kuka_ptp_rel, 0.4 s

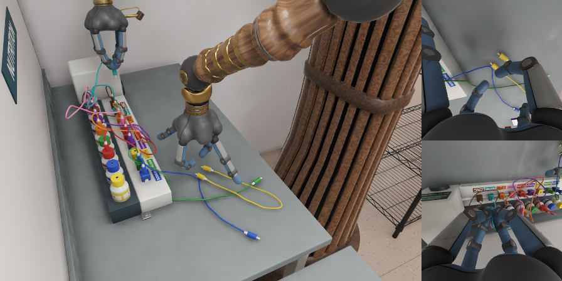R joints 71 69 -112 94 76 -60 -11, 633 -390 1085, 9 22 -97, 78 59 21, 0, tips 0 -10 179, 10 0 179, 1 10 179, -10 0 179. L joints 20 64 -127 85 -119 53 -74, 540 17 929, 0 -3 -100, -93 -38 1, 25, tips 0 23 163, 144 0 159, 0 -22 163, -140 0 163. Torso joints 708. Base. Camera 861 628 1562, -40 -67 -63, -86 51 1

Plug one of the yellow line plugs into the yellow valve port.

R: PTP_REL {A1 -10.22, A2 0.61, A3 1.47, A4 -15.20, A5 -1.50, A6 -0.67, A7 -4.09}
R: GRIP(0.4)
L: PTP_REL {A1 -0.75, A2 -0.31, A3 0.03, A4 -0.61, A5 -0.22, A6 1.00, A7 1.55}
L: GRIP(25.8)
